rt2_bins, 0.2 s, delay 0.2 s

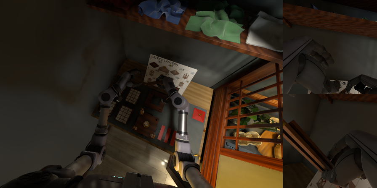R 565 -66 323, 43 48 -76, 80 17 57, 15, tips 14 30 124, 22 60 125, 5 60 125, -12 43 55, -28 40 51. L 509 52 437, 35 -83 -44, -81 -3 -59, 38, tips 15 -21 124, 23 -73 125, 5 -74 126, -11 -40 66, -27 -38 59. Base. Camera 215 7 949, 36 5 -93, 13 -99 0

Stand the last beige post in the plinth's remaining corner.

0 129 131 133 133 128 126 254 128 128 128 128 128 128 128 128 128 128 128 128 128 128 128 128 128 128 128 128 128 155 128 128 128 128 128 128 128 128 128 128 128 128 128 128 128 128 128 128
